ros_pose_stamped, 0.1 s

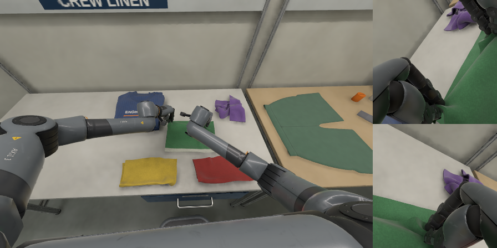R 612 -140 899, 1 0 -100, 85 -52 1, 0, tips 18 37 123, 24 51 125, 6 53 126, -13 48 121. L 647 43 909, 7 -5 -100, -78 62 -9, 0, tips 12 -40 123, 24 -51 125, 6 -56 127, -13 -48 122. Base. Head -5 52. Camera 125 -7 1536, 61 -5 -79, -9 -100 0
right_pose: {position: {x: 0.6117, y: -0.1396, z: 0.8988}, orientation: {x: 0.872, y: 0.489, z: 0.007, w: 0.002}}
right_gripper: {position: 0.0000}
right_thumb: {thumb_x: 0.0178, thumb_y: 0.0365, thumb_z: 0.1234}
right_index: {index_x: 0.0238, index_y: 0.0511, index_z: 0.1251}
right_middle: {middle_x: 0.0056, middle_y: 0.0531, middle_z: 0.1259}
right_ring: {ring_x: -0.0126, ring_y: 0.0480, ring_z: 0.1210}
left_pose: {position: {x: 0.6472, y: 0.0435, z: 0.9087}, orientation: {x: -0.435, y: 0.899, z: -0.040, w: 0.020}}
left_gripper: {position: 0.0000}
left_thumb: {thumb_x: 0.0116, thumb_y: -0.0402, thumb_z: 0.1229}
left_index: {index_x: 0.0238, index_y: -0.0508, index_z: 0.1250}
left_middle: {middle_x: 0.0056, middle_y: -0.0564, middle_z: 0.1270}
left_ring: {ring_x: -0.0126, ring_y: -0.0479, ring_z: 0.1215}
base: {forward: 0.0000, left: 0.0000, turn_left: 0.000}
head: {pan: -0.086, tilt: 0.908}

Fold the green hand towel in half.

right_pose: {position: {x: 0.6227, y: -0.1416, z: 0.8867}, orientation: {x: 0.879, y: 0.478, z: 0.007, w: 0.002}}
right_thumb: {thumb_x: 0.0231, thumb_y: 0.0769, thumb_z: 0.1011}
right_index: {index_x: 0.0219, index_y: 0.0245, index_z: 0.1115}
right_middle: {middle_x: 0.0056, middle_y: 0.0373, middle_z: 0.1170}
right_ring: {ring_x: -0.0128, ring_y: 0.0480, ring_z: 0.1209}
left_pose: {position: {x: 0.6605, y: 0.0432, z: 0.8945}, orientation: {x: -0.427, y: 0.903, z: -0.046, w: 0.022}}
left_thumb: {thumb_x: 0.0225, thumb_y: -0.0799, thumb_z: 0.1002}
left_index: {index_x: 0.0219, index_y: -0.0246, index_z: 0.1113}
left_middle: {middle_x: 0.0056, middle_y: -0.0391, middle_z: 0.1180}
left_ring: {ring_x: -0.0131, ring_y: -0.0480, ring_z: 0.1209}
base: {forward: 0.0002, left: 0.0000, turn_left: 0.000}
